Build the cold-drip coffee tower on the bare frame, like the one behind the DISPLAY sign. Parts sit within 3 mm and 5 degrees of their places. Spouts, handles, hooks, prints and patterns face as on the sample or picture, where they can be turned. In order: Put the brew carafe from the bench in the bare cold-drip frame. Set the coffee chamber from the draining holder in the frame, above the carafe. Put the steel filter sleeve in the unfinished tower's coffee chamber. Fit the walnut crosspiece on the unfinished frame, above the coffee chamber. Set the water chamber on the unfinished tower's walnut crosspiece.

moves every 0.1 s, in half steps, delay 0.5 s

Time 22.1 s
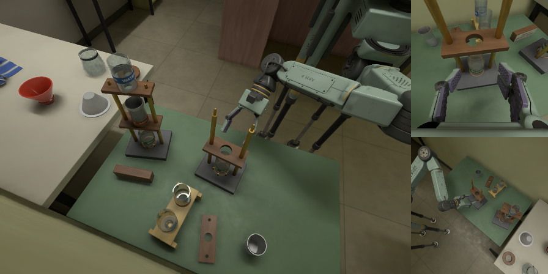C557 R528638346453564439421501561074e613578315

R429426455499520502500
R428434446499522504500
R432444436499524504500
R441468423499528504500
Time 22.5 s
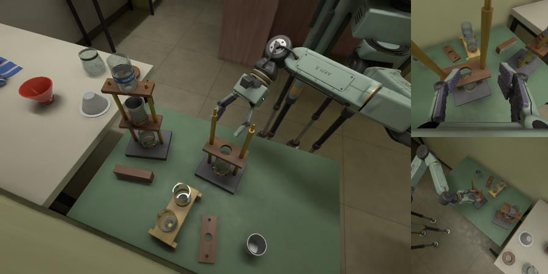C557 R517619341445564447431500572074e618580313

R452492410499530504500
R479526407499530502500
R503554410499528502500
R524574424499526504500
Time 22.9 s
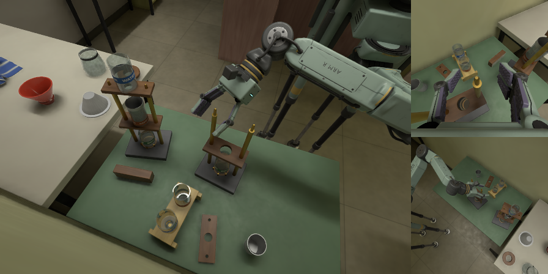C557 R502604331437563456442500582074e618579313

R533584440499524504500
R539592459499522502500
R542596473500522500500
R537590486499520502500
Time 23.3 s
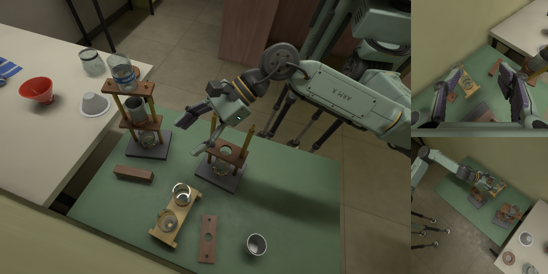C557 R492601313429563469460500592074e621587310

R528578493499516502500
R517556500500512500500
R510536502501508498500
R506514502
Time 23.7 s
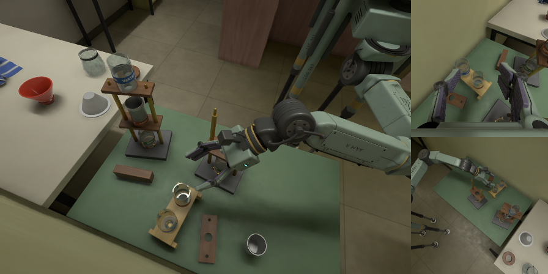C557 R499618300423562482477500597074e633603306

R502506501500502500500
hold
hold
R492504497500502500500
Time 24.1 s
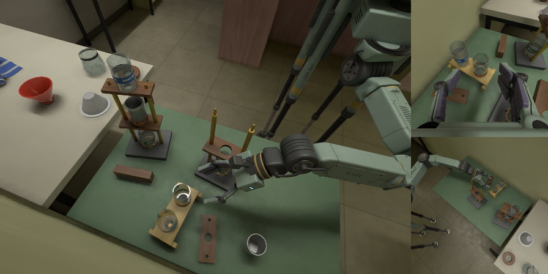C557 R505635298421561492490500599074e642615305

R483512494500506500500
R468526495501508498500
R455536494500508500500
R446542497500506500500
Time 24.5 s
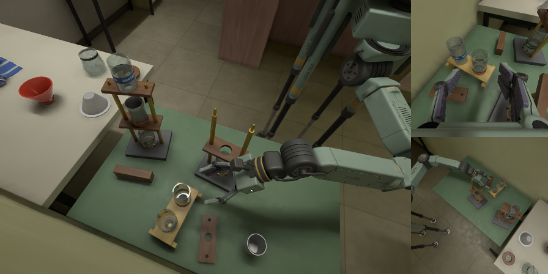C557 R506637298421561493492500600074e643617305

R448544498
R456534499
R467526498
R477520500
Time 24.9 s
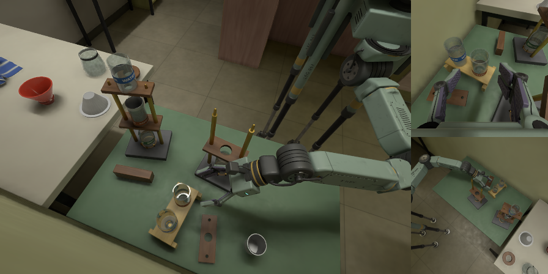C557 R502639297421561496495500600074e640618305

R480516501
hold
hold
hold
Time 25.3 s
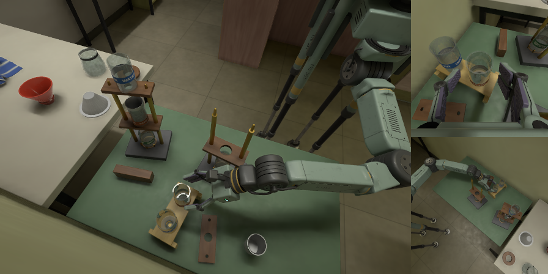C557 R491648297421561499498500600074e629622307

R500500500500500500468
hold
R500500500
hold
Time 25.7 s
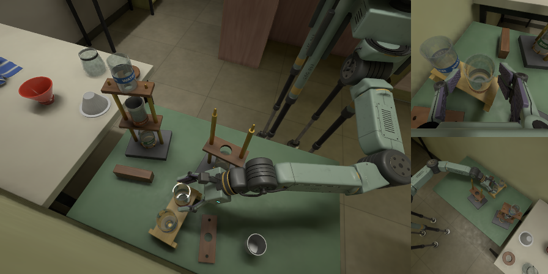C557 R487651297421561498498500600074e625623307

hold
hold
hold
hold
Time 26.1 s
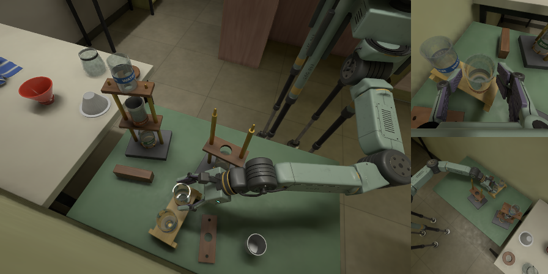C557 R487651297421561498498500600064e625623307

hold
hold
R500490500
R500476500
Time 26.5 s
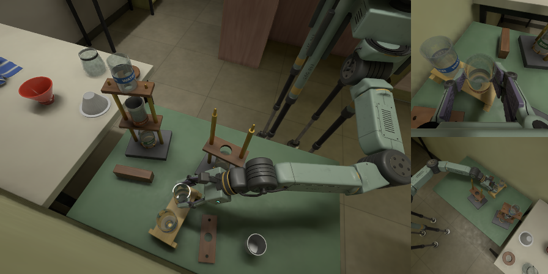C557 R487651297421561498498500600052e625623307

R500456500
R499442502
R499434502500498500500
R500428504500494500500
R505418510500486500500
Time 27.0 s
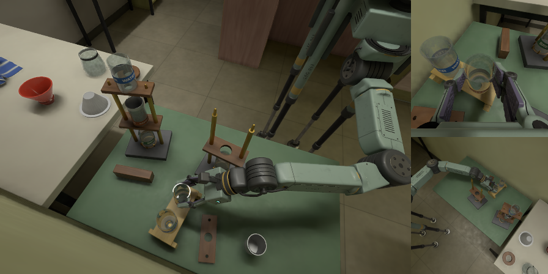C557 R487650297421561498498500600052e625623307

R508406520500478500500
R510400529500474500500
R511402538500474500500
R512408549500472500500
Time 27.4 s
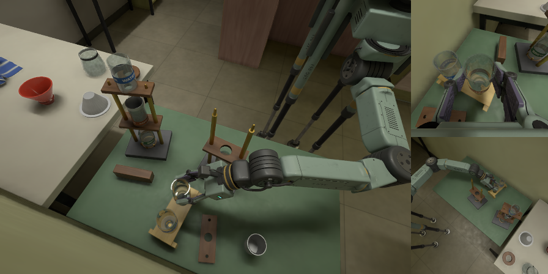C557 R487639297421561498497500600052e625617307

R510412559500472500500
R506424570500472500500
R504434582500472500500
R503448591500472500500
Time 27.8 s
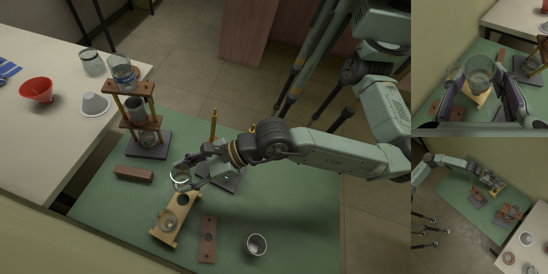C557 R489621301422561487484500599052e625603307

R502460599500470500500e442448536
R506478600500468500500e425476536
R512494600500466500500e422482539
R528514591500466500500
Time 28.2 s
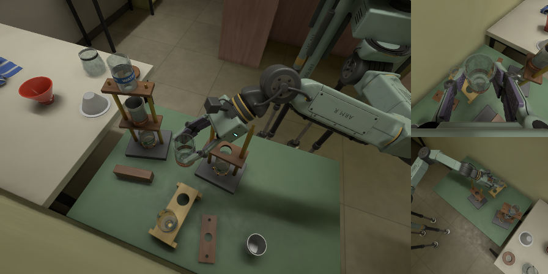C557 R491603313426561472464500593052e621588310

R546528579501464498500
R568538557503464499500
R583544535503464499500
R594546516501466498500
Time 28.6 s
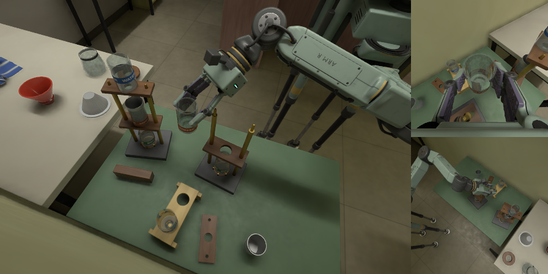C557 R492594333434561456445500583052e609577317

R596546501501466498500e515484501
R588542488501468498500e518488496
R573534482501472498500
R549524482501480496500
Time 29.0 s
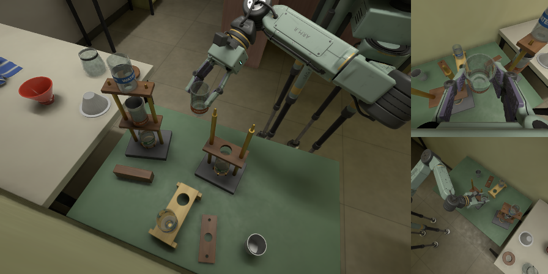C557 R501598350447561441426500567052e599572324

R530516488501486496500
R515510493
R505504498
hold
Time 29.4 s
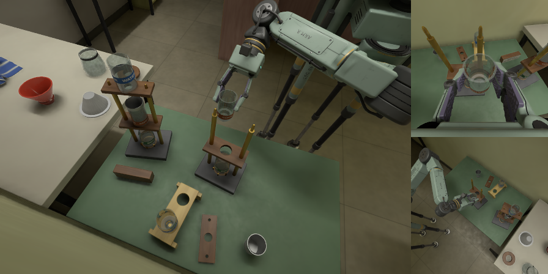C557 R520607351461560430412499548052e601570324

hold
R496500492
R492502480
R485504465
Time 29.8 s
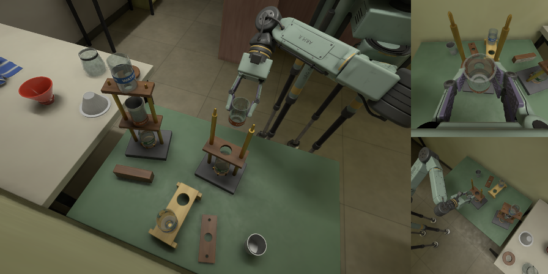C557 R528611349470561427407500538052e602571323

R479506452
R478506449
R479506447
R480506450
R481510454
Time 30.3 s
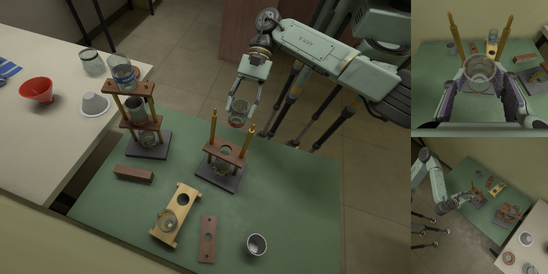C557 R527611347470561427407501538052e603571322

R488524470
R495534485499500502500
R499532497
R500526500
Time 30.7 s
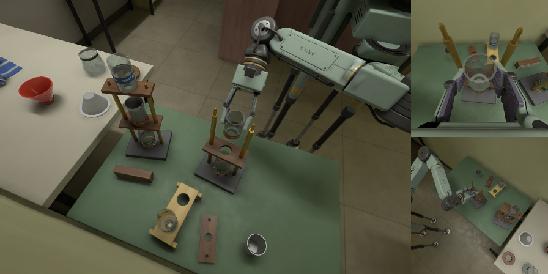C557 R523612336471561427407501538052e607573320

R499520502
R499518502
R499516502
R500514500
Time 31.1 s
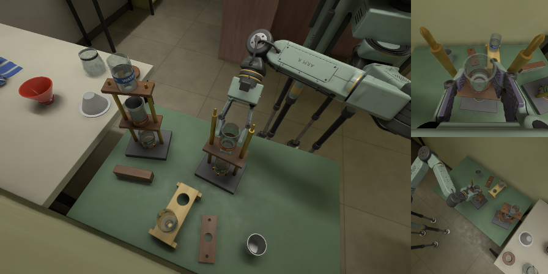C557 R520617329470561427407500538052e609575318

R500510500
hold
hold
R500502500502500501510
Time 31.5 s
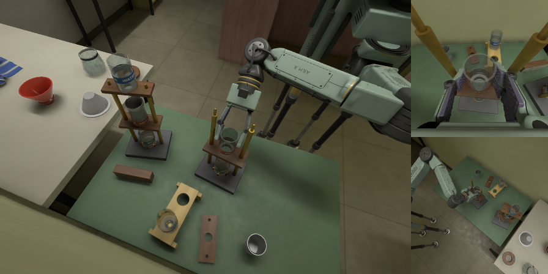C557 R520622329470561426407500538052e608577317

R500502500502500501504
hold
hold
hold
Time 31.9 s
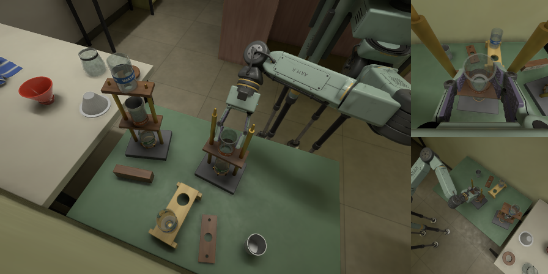C557 R520623329470561426407500538052e607578317

hold
R504494508
R508484518
R515472533
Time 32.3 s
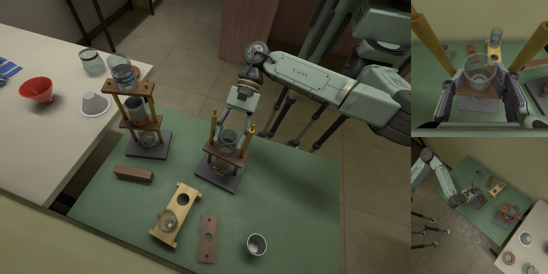C557 R520624329470561427407499538056e608579317

R519462546
R521454553
R525452554501500498521
R535460543501504498500
R549472522503506497500
R566500484505506498500
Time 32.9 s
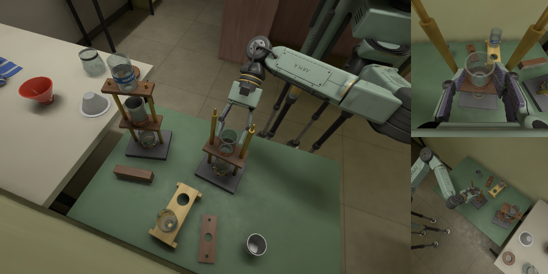C557 R521621333470561427407499538056e607577318

R574524450506508496500e596532452
R575538430506508496500e617548449
R571540424505508498500
R560542418503508497500
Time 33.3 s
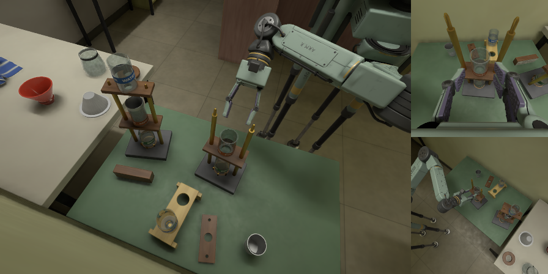C557 R527611344469562428408500539059e606572321

R547542413503508497500
R535544404506508496500
R521540401506508496500
R509540399505508498500
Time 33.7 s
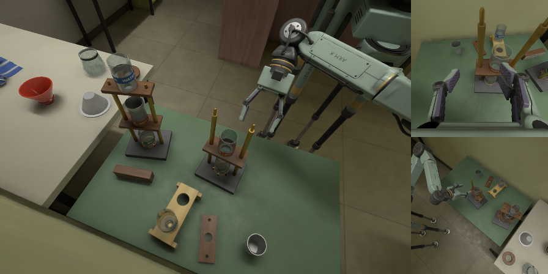C557 R541614336466565432410500545077e625577313

R501540398505508498500
R497540399503508497500
R495538402503508499500
R495536411503508499500
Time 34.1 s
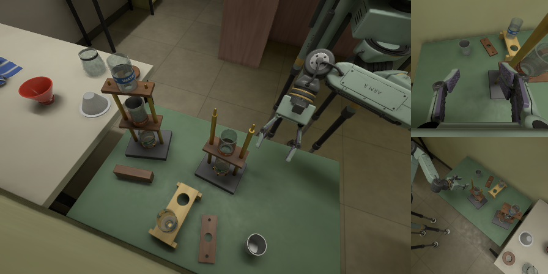C557 R552623318463568436413500550077e650588308

R495532426504508500500
R494526447503506499500
R497516469
R496506488
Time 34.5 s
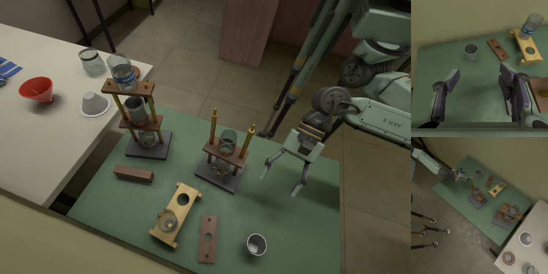C557 R553632297462571441417501555077e663597309

R500502496500500500500
hold
R500500500
R497500501
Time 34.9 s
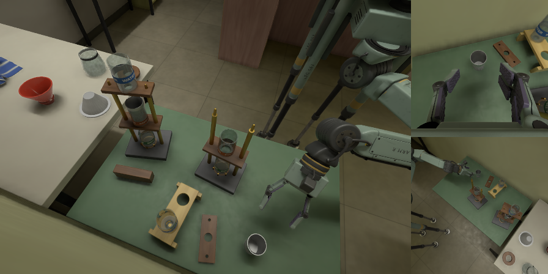C557 R552639281459573445420500559077e667603309

R495506496
R492516488
R482530479
R475542469
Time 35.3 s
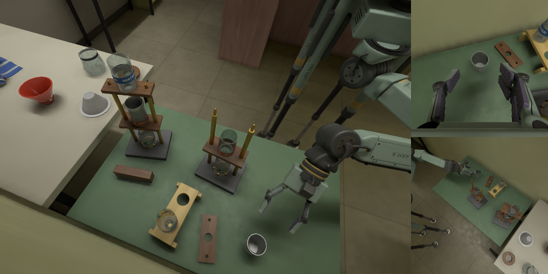C557 R552640279459573445420500560077e667604309

R471550464
R471550464
R477544470
R483532477
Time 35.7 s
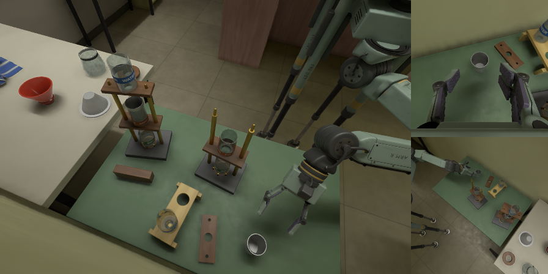C557 R551641278459573445420500560077e666605309

R487522483
R490518488
hold
R499502497
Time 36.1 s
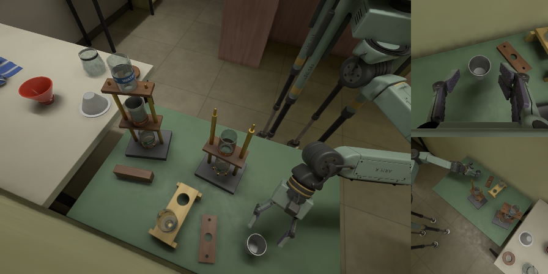C557 R546651271459573446420500560077e661610307

hold
R500500500500500500471
hold
hold
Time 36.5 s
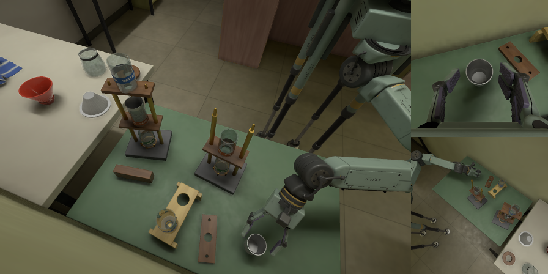C557 R543656267459573445420500560077e658613307

hold
hold
hold
hold
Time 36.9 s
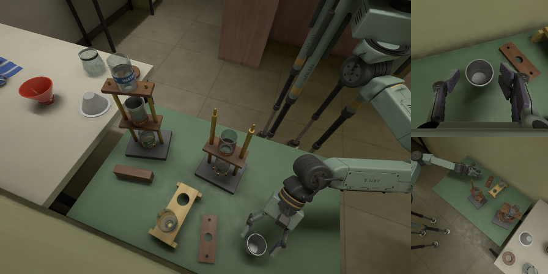C557 R542657266459573445420500560075e658614307

hold
R500500500500500500493
R500500500500500500504
hold
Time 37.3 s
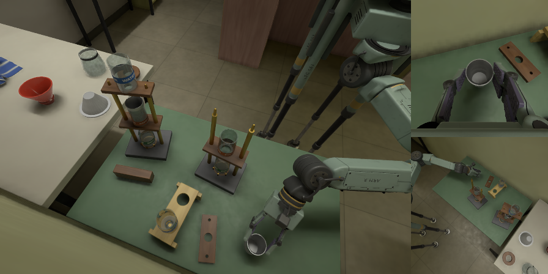C557 R542657267459573445420500560053e658614307

hold
hold
hold
R500488500
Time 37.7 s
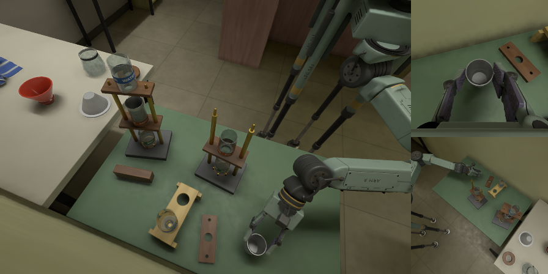C557 R542657267459573445420500560053e658614307

R500474500
R502454505
R503440516
R507430539500498500500
R511428562500496500500e508452503
R515432582500496500500
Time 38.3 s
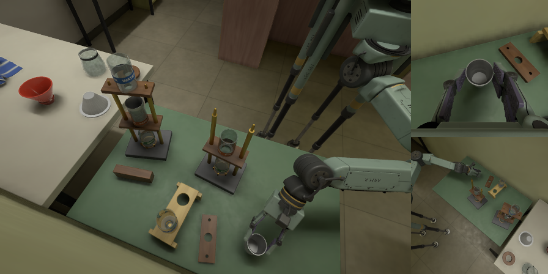C557 R542655266459573445420500560053e658613307

R514438588
R515442593501496498500
R517442594
R516444595500496500500
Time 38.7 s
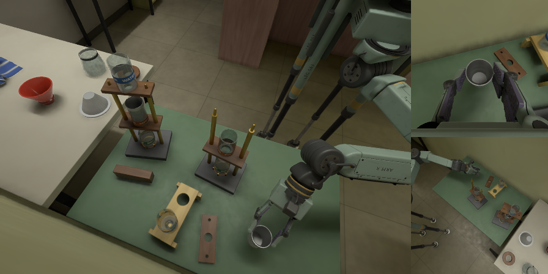C557 R543643272460573445419500559053e658607307

R516444595
R513444597502496501500
R509444597
R499442596501496498500
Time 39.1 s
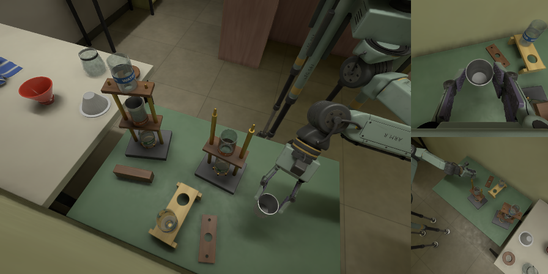C557 R547629291461573444418500557053e659598308

R489442594
R475442591501496498500
R462442586
R451444580502496501500
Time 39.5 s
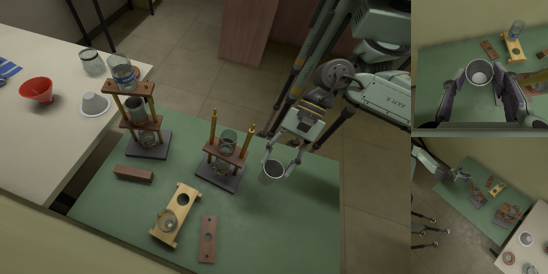C557 R550617310462573443417499555053e656589309

R446444578
R446448565500498500500
R451456552500498500500
R464470534
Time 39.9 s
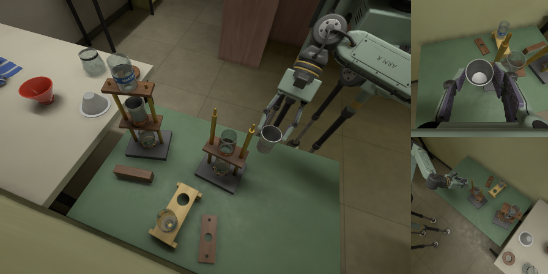C557 R547605330464573442415500553053e643576311

R476482519
R488490508
hold
hold
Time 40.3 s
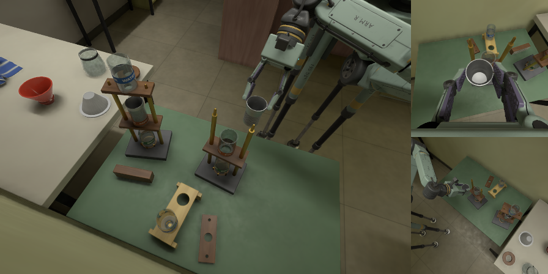C557 R536594345466573442414500551053e624564319

hold
R493502489
R487504478
R476506461500498500500e498516489
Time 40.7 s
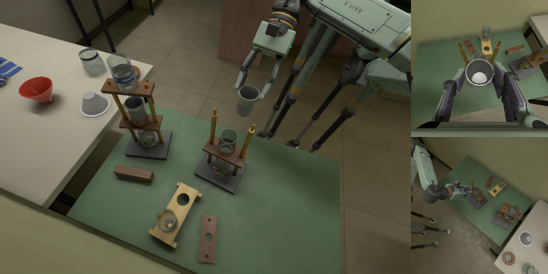C557 R531590348465573442414500551053e618560323

R469508450
R467508445
R471506447
R472508454
R478512462
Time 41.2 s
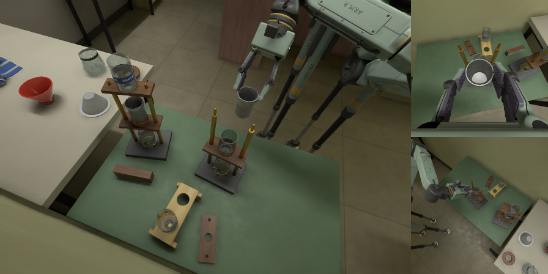C557 R530591346465573442414500551053e618560323

R487518478
R496520492
R501520503
R501518503
